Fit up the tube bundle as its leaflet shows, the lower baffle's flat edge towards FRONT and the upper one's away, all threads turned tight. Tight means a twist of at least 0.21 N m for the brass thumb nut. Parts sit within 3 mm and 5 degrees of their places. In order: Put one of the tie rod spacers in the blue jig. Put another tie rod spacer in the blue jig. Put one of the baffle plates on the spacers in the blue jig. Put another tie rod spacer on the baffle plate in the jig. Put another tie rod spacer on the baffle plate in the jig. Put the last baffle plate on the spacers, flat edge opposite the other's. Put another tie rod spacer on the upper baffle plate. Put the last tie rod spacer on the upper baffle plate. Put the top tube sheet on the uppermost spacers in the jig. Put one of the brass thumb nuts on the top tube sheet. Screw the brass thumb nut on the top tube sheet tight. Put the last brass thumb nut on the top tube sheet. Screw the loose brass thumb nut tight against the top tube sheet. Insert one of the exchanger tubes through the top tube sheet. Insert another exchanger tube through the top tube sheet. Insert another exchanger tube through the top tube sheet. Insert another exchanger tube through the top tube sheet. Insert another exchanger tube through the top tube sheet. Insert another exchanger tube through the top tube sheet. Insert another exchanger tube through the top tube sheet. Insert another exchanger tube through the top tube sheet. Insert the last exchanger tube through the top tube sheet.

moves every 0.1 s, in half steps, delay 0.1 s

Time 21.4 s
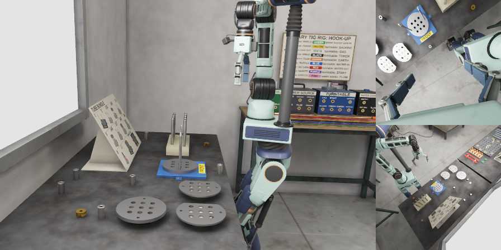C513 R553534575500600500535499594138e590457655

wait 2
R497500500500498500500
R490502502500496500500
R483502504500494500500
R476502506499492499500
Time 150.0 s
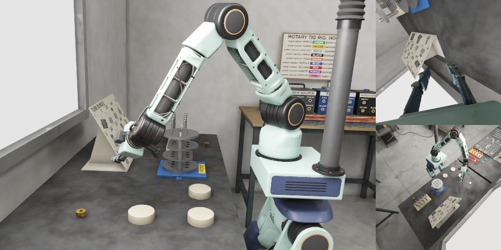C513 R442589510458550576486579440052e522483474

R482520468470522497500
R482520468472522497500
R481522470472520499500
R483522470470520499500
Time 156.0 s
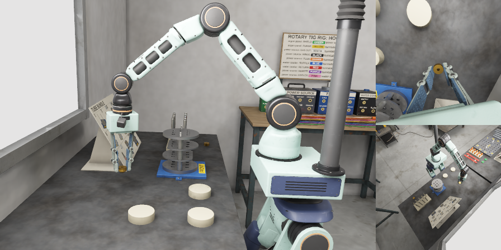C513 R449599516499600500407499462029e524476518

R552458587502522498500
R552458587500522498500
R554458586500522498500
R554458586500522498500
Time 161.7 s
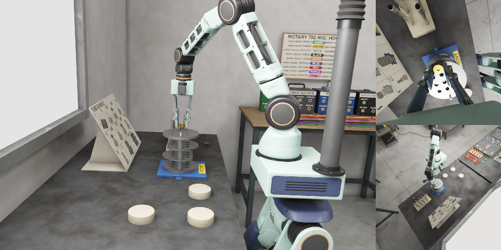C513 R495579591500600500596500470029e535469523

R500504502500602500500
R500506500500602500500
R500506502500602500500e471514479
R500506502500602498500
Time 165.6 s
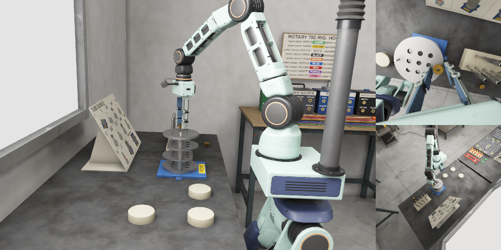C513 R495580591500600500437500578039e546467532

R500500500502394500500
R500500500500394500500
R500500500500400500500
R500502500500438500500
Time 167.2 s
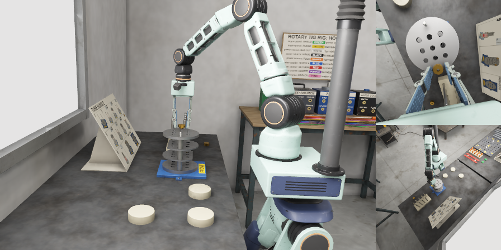C513 R495580591500600500400500501039e549467535

R500500500500590500500
R500500498500606500500
R500500498500606500500
R500500500498606500500
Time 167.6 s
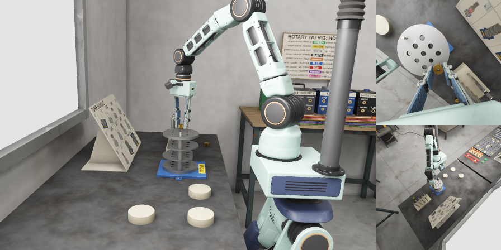C513 R495580591500600501425500567029e547467533

R500500500498608500500
R498500500500606500500
R498500500500606500500
R498500500500608500500
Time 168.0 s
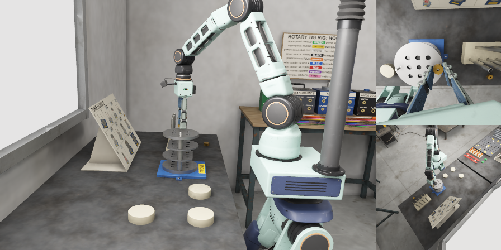C513 R495580591500600500496500600028e544467530

R498500500500606500500
R498500500498606502500
R498502500498606502500e480504484
R498502500498606500500
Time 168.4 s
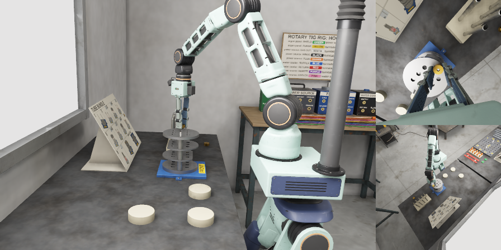C513 R495580591500600500568500573028e541468527

R498502500498606500500
R498502500500606500500
R498502500500606500500
R498502500500608500500
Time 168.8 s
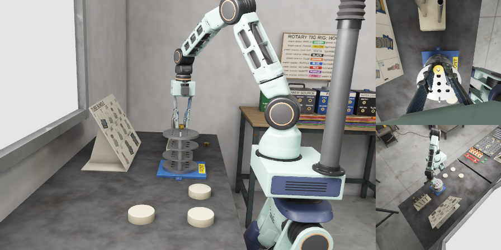C513 R495580591500600500600500502028e537469524

R500502500500606500500
R500502500498606500500
R500502500498606500500
R500502500500608500500
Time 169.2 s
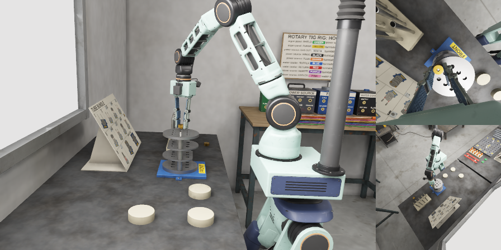C513 R495580591500600500571500430028e533470521

R500502500500608500500
R500502500498608500500
R500502500498606500500
R500502500498606500500e463522478
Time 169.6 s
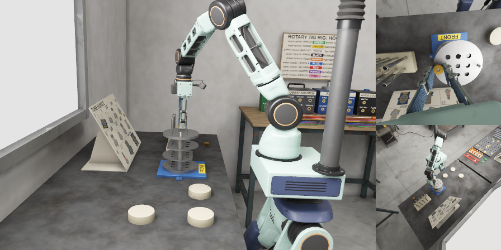C513 R495580591499600501499501400028e528473517

R500502500498606498500
R500502500498608498500
R500502500498600500500
R500502500498562500500
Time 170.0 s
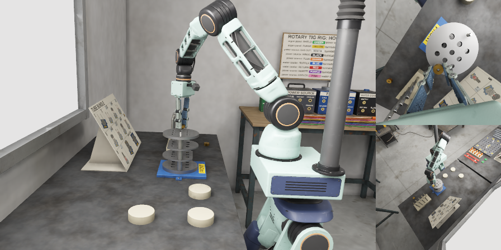C513 R495580591500600501429501429028e520478511

hold
hold
hold
R500502500500456500511
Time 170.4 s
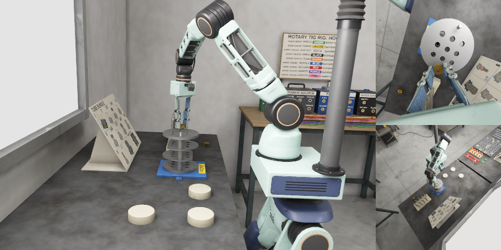C513 R495580591500600501423501436028e519479511

R500502500500412500500
R500500500500396502500
R500498500500394502500
R500500500500396500500
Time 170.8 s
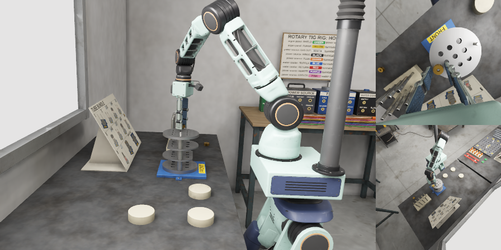C513 R495581591500600501484501401039e525474516

R500500500500396500500
R500500500502394502500
R500498500502394502500
R500498500500394500500
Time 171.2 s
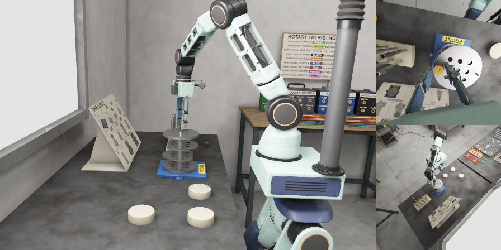C513 R495581591499600501559501419039e532471520

R500500500500396500500
R500500500502394500500
R500500500502394500500
R500500500500396500500
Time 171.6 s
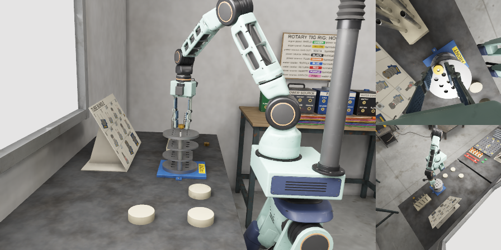C513 R495581591500600501599500484039e536469524

R500500500500396500500
R500498500500394500500
R500500500500394500500
R500500500500396500500
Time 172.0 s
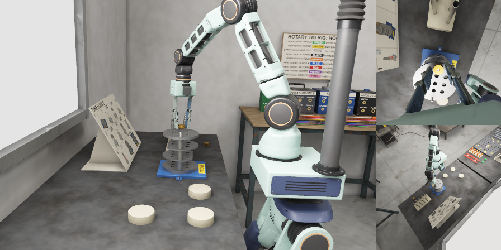C513 R495581591500600500580500559039e540468527

R500500500502396500500
R500500500502394500500
R500500500500396500500
R500500500500396500500
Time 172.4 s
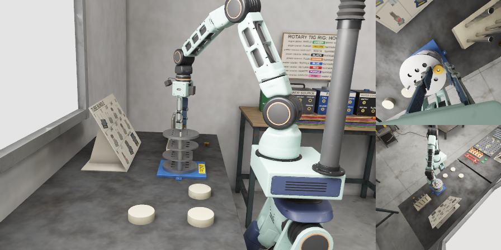C513 R495581591500600501516499599039e543467530

R500500500500394500500
R500500498500394500500
R500500500500394500500
R500500500500394500500
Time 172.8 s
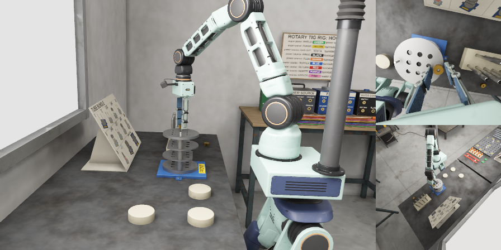C513 R495581591500600500440500580039e546467532

R500498500502396500500
R500498500502396500500
R500500500500394500500
R500502502500394500500
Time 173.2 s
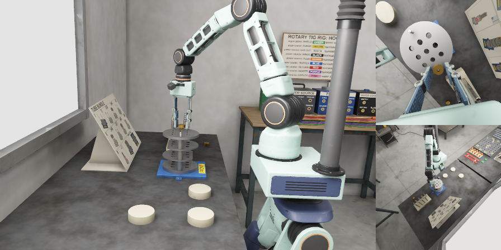C513 R495581591500600501401500514039e549467535

R500500500500402500500
R500500500500440500500
R500500500500478500500
hold
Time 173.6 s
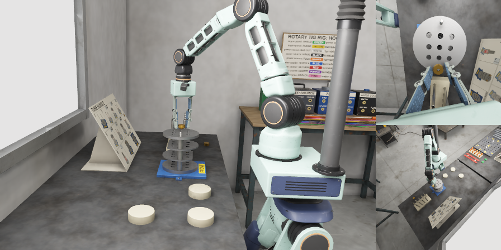C513 R495581591500600500405500467039e550467536

hold
R500500500500546500461
R500500500500590500500
R498500500500606500500
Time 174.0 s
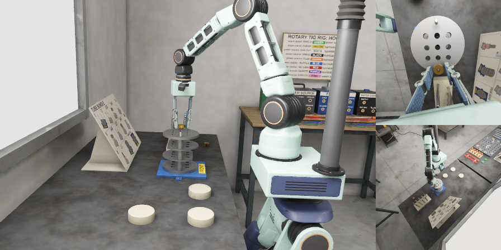C513 R495581591500600500400500499030e549467535

R500500500500606500500
R500500500500606502500
R500500500500606502500
R500500500500604500500
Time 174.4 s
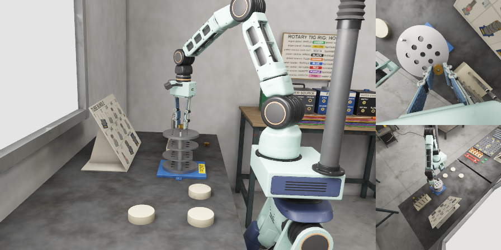C513 R495581591500600501429500570029e547467533

R500500500498606500500
R500500500498606502500
R500500500500606500500
R500500500500606500500
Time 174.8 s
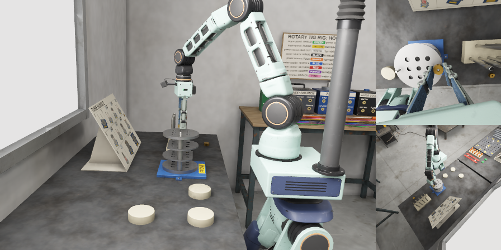C513 R495581591500600501500499600029e544467530

R500500500498606500500
R500500500498606500500
R500500500498606500500e478504484
R498500500498608500500
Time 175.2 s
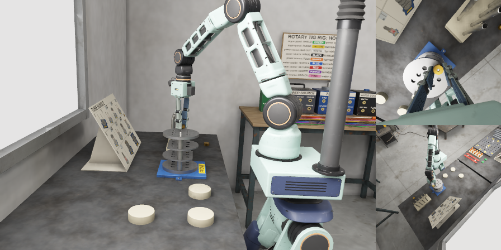C513 R495581591500600501571499570029e541468527

R500500500498606500500
R500500500498604502500
R500500500498606502500
R500500500498606500500
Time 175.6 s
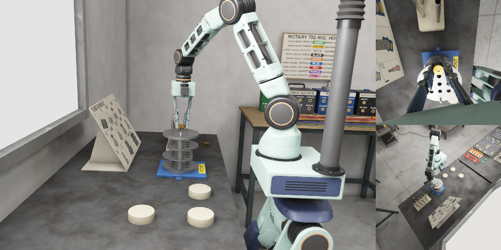C513 R495581591500600500600500499029e537469524

R500500500498606500500
R500500500500606500500
R500500500500606500500
R500500500500604500500
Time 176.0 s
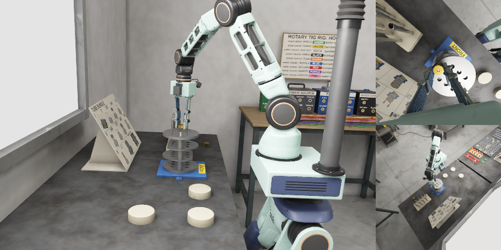C513 R495581591500600500569500428029e533470521

R500500500498606500500
R500502500498606500500
R498502500498606498500e465520478
R498502500498604498500
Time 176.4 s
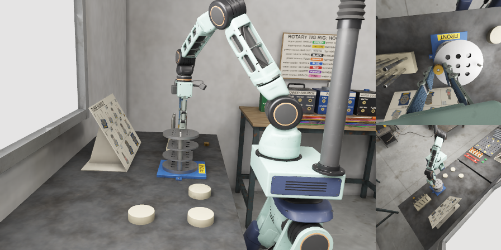C513 R495581591499600501497501400029e527473517

R498502500498604498500
R500502500498606500500
R498502500498598500500
R498502500498562500500
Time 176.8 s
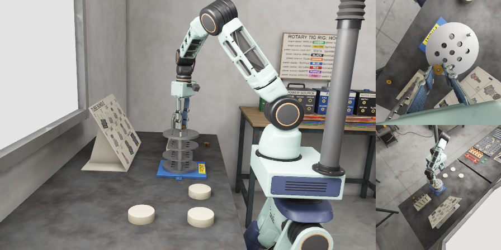C513 R495581591500600501429501430029e520478512

R498502500498522500500
hold
hold
R500502500500456500510
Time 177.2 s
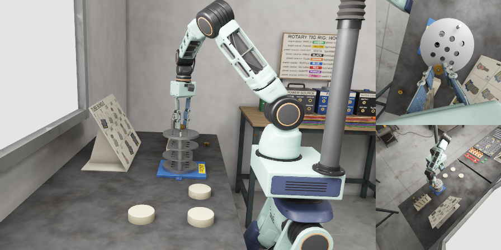C513 R495581591500600501422501438029e519478512

R500502500500410500500
R500500500500394502500
R500498500500394502500
R500498500500394500500
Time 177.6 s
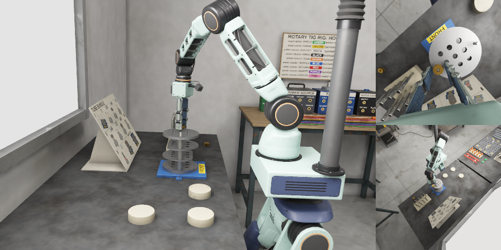C513 R495581591500600501482500402039e526474516

R500500500502392500500
R500500500502394500500
R500498500500394500500
R500498500500394500500
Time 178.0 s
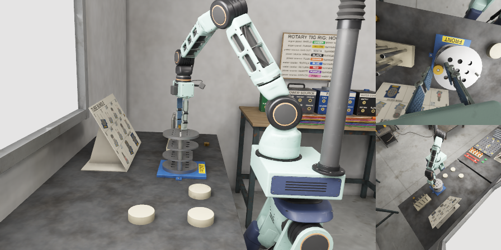C513 R495581591500600500558500419039e531471520

R500500500500396502500
R500500500500396502500
R500500500502394500500
R500500500502394500500
